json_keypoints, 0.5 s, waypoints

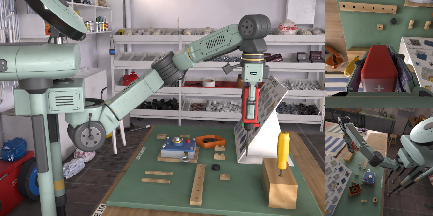R 716 -213 244, 1 3 -100, 31 95 3, 42. Base. Camera 269 -1188 502, 18 96 -23, 98 -18 -1
{"arm": {"points": [714.9, -216.9, 364.3, 706.5, -242.4, 243.4, 725.4, -183.8, 245.4]}, "base": [0.0, 0.0, 0.000]}

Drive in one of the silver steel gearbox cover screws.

{"arm": {"points": [621.9, -60.9, 363.4, 617.5, -85.6, 243.2, 626.2, -34.3, 243.6]}, "base": [-0.1, 0.2, 0.000]}
